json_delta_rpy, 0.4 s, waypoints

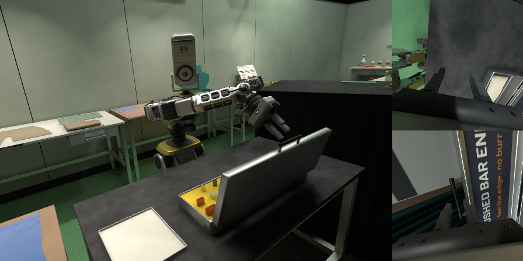R 716 -100 298, 82 -3 -57, -56 2 -83, 29. L 286 225 182, 14 -1 -99, 99 -3 14, 59. Base. Camera 1114 -765 557, -76 58 -31, 62 78 -6

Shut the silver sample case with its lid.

{"right": {"position": {"x": 28.6, "y": -1.6, "z": -19.4}, "rotation": {"roll": -0.2, "pitch": -0.4, "yaw": 0.0}}, "left": {"position": {"x": 0.2, "y": 0.0, "z": -0.1}}}
